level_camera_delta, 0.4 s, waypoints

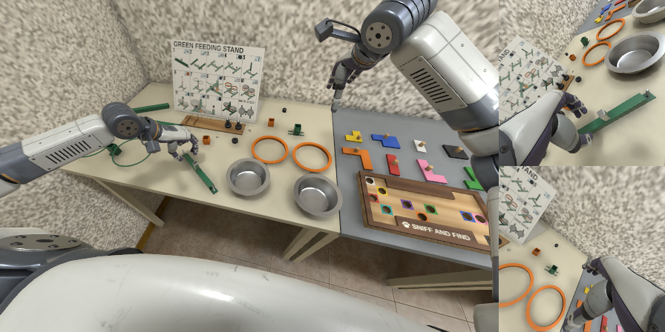R 237 274 451, 0 100 0, 22 0 98, 96, tips 15 -12 123, 21 106 124, 4 106 125, -13 107 122, -28 104 102. L -222 467 397, -1 100 0, -74 0 -67, 37, tips 15 -21 124, 24 -73 126, 6 -73 125, -10 -40 66, -21 -39 59. Base. Head 12 53. Camera 1392, 0 80 59, 100 0 0

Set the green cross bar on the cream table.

R500500500 L513518489500503499501t500500500i500500500m500500500l500500500
